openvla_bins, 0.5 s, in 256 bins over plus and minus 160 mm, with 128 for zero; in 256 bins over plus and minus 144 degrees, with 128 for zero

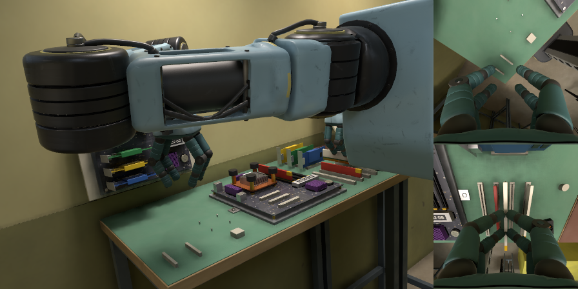R 358 17 1010, 11 97 22, 81 -21 54, 0, tips 19 -8 130, 19 8 131, -19 8 130, -19 -8 130. L -63 61 668, 11 97 22, 95 -4 -31, 33, tips 19 24 131, 19 -24 131, -19 -24 131, -19 24 131. Base. Camera 350, -11 -97 -22

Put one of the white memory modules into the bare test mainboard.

46 128 116 127 128 130 0 128 128 128 128 128 128 128 128 128 128 128 128 128 128 128 128 128 128 75 128 128 128 128 128 128 128 128 128 128 128 128 128 128 128
